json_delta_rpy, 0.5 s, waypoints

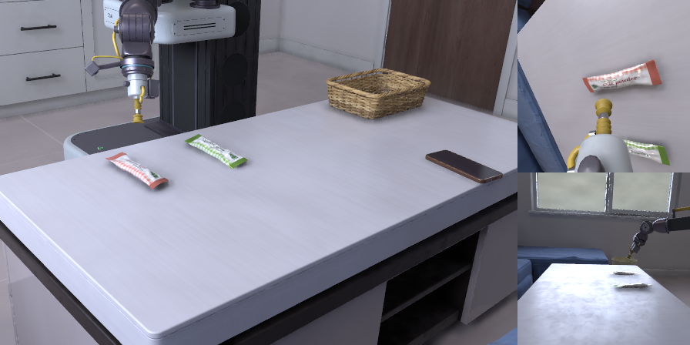R 450 610 107, 25 39 -89, -3 -91 -41, 40. Camera 1067 1657 528, -62 -68 -40, -75 66 5

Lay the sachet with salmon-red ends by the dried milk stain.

{"arm": {"position": {"x": -6.6, "y": -10.7, "z": 21.0}, "rotation": {"roll": 6.3, "pitch": -4.2, "yaw": -0.2}}}
